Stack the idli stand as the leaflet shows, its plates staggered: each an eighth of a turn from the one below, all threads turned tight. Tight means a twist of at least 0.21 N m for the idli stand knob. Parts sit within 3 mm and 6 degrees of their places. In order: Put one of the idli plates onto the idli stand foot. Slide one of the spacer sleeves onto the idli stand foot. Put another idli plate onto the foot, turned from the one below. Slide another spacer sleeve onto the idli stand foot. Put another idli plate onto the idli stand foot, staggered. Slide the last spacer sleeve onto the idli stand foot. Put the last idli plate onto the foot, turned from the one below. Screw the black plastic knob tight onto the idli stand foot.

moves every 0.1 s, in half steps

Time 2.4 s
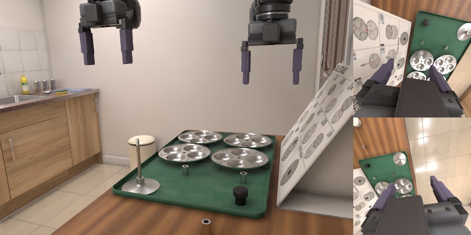C513 R459505414500600500407500537094e457465503 L550519405500600500407500536094e573472492

hold
R505504503500494500500 L493500502500506500500
R516508510500484500500 L484500508500516500500
R525514516500474500500 L474498512500524500500
R530518522500470500500 L468498515500530500500
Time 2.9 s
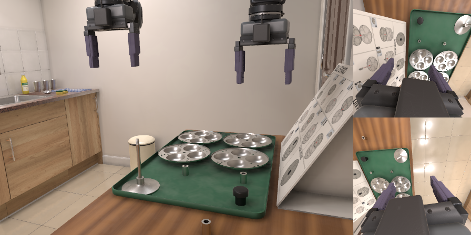C513 R463507417500600500403500522094e458466505 L546519407500600500413500549094e573472493

R532520522500468500500 L463498516500534500500
R532520522500466500500 L465498516500534500500
R532518520500466500500 L466498514500534500500
R532520522500466500500 L464498514500534500500
R532520522500466500500 L463498516500534500500e500500498
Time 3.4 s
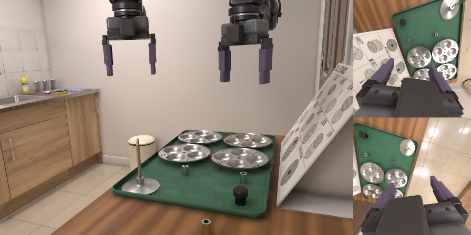C513 R471513423500600500401500490094e461468512 L536518411500600500434500575094e572472494

R532520522500466500500 L463498516500534500500e500500498
R532518520500466500500 L466498514500534500500e494500499
R532518522500466498500 L464498514502534500500e492500500
R530518522500466498500 L465498516501532502500
R530518522500468500500 L468498515500530502500
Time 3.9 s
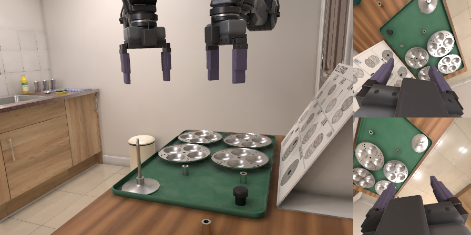C513 R480518429500600500409500458094e463469517 L526517415500600500461500592094e570472494

R526516519500474500500 L470498513500528500500
R519512513500480500500 L477498509500522500500
R512508509500486500500 L486498505500512500500
L495500503500504500500
hold
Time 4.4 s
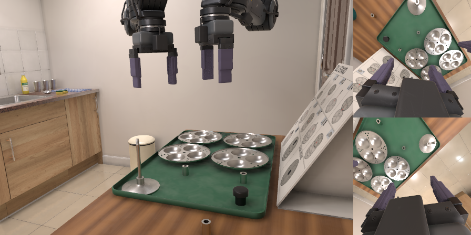C513 R484520432500600500416500446094e464470520 L522517417500600500475500597094e569472493

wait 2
B500499502
B500498507
B501496513
B501493520
L498500500 B501490526
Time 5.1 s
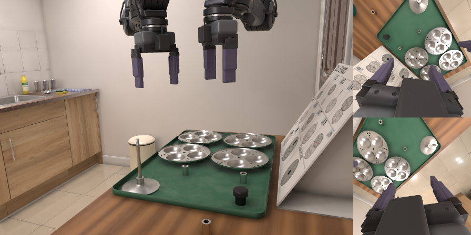C513 R486520431500600500418500443094e462470518 L524517418500600500471500596094e569472496

B501488533
B502487539
B502485544
B502483549
B503480555
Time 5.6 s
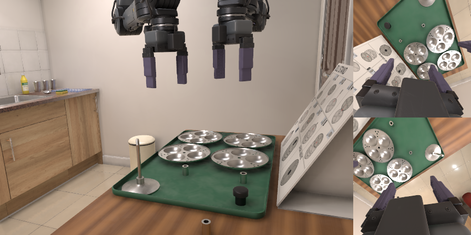C513 R493520429500600500428500431094e456470511 L533517421500600500456500590094e565472505

B503479560
B503478564
R502500500 B504477568
B504475572
B504474575
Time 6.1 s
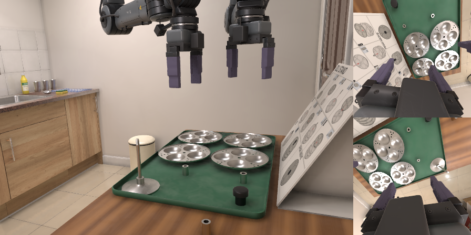C513 R505520427500600500448500415094e449470497 L546517430500600500435500576094e555472519

B505473577
B505472579
B505472581
B505472582
B505472582
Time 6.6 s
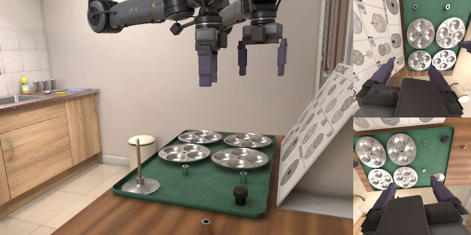C513 R520520429500600500477500403094e445470478 L558517445500600500415500552094e539472532

B504471582
B504472581
B505472580
B505473579
B505473577
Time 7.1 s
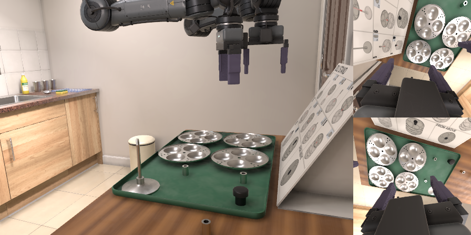C513 R534520436500600500508500400094e447470459 L565517462500600500403500523094e519472540

B504474574
B504475571
B504477568
B503478563
B503480558
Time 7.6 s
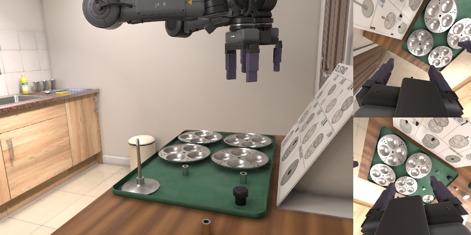C513 R543520445500600500535500406094e453470444 L566517479500600500400500496094e502472542

B503481554
B502483549
B502485543
B502487538
B501489532
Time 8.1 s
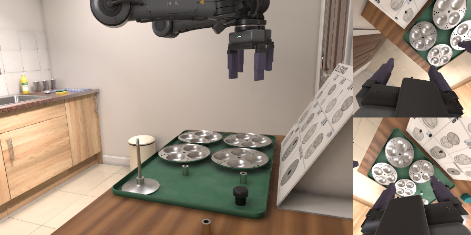C513 R548520453500600500551500414094e460470435 L564517490500600500403500478094e490472540

B501491525
B501494519
B500496512
B500498506
hold
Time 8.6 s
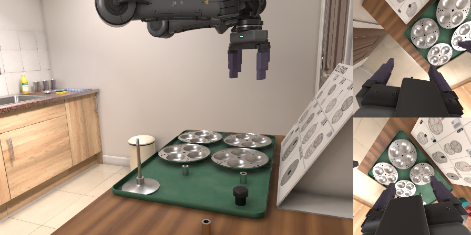C513 R549520456500600500557500418094e462470432 L563517494500600500404500471094e485472539

hold
hold
hold
R500502500 L500502500
R500514500e500514500 L500514500e500514500
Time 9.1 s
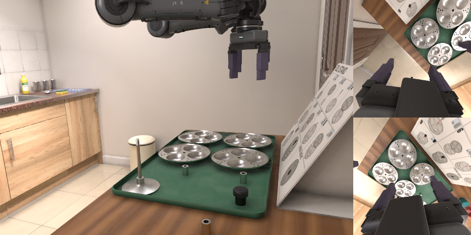C513 R550521456500600500557500418094e462470432 L563518494500600500404500471094e486472539

R500530500e500532500 L500530500e500532500
R500540500e500542500 L500540500e500542500
R500542500e500542500 L500542500e500542500
R500536500e500540500 L500536500e500540500
R500524500e500526500 L500524500e500526500
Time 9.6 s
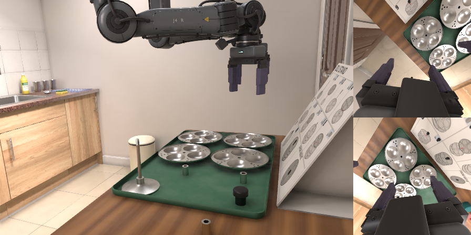C513 R550531455500600500557500418094e462480432 L563528494500600500404500471094e486482539

R500508500 L500508500
hold
hold
hold
hold
R498516500500492500500 L500518498500510500500
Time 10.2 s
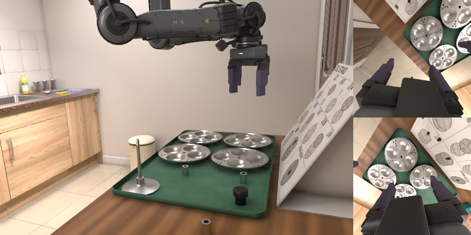C513 R550532456500600500557500418094e462481432 L563529494500600500404500472094e485483539

R499534498500482500500 L499538498500520500500
R497546495500476500500 L497548497500526500500
R497550495500472500500 L499554496500532500500
R495554497500470500500 L499558496500534500500
R495554497500470500500 L499560496500532500500
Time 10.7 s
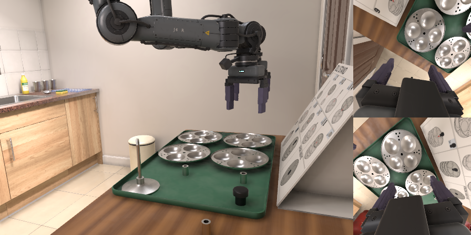C513 R549546454500600500576500435094e463481430 L563544493500600500400500500094e487483541

R495554497500470500500 L497560495498532500500
R497554495500470498500 L499558494498534500500
R497552495500470498500 L499556496500532500500
R497548497500472500500 L499552496500530500500
R499538498502478500500 L499542498500524500500
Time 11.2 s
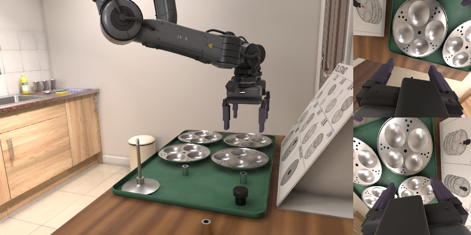C513 R548560453500600500591500459094e466481425 L562560491500600500405499530094e494483544

R498528500502486500500 L499532498500518500500
R498514500500494500500 L500516498
L500504502498502500500
hold
R500500500
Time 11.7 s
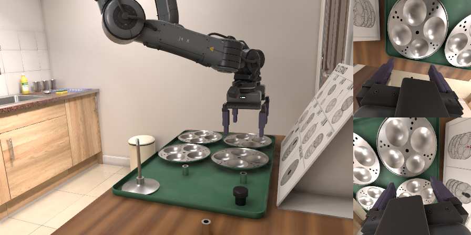C513 R547563453500600500593500463094e468480425 L562563491500600500407500536094e496483545

L500500498
hold
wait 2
R500526498 L500526500
R500550498 L500550498
R500550498 L502548500
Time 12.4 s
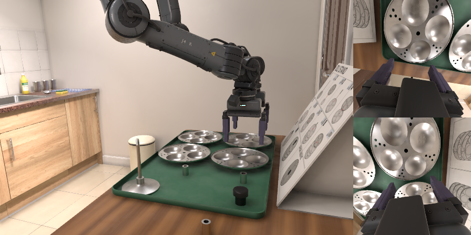C513 R547570453500600500593500463094e470480424 L562570491500600500407500536094e498482545

R500536500 L500536498
R501520504 L497522495
R503506511 L496506491
R507500514 L495500486
R505500512 L495500486
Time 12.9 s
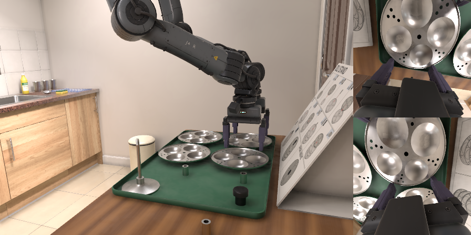C513 R548574454499600499593501464094e474478425 L562573489500600500407500536094e501482544

R505498512500500498500
hold
hold
R501472506 L489472485498502501500
R492444500503504497500 L481446477498504501500
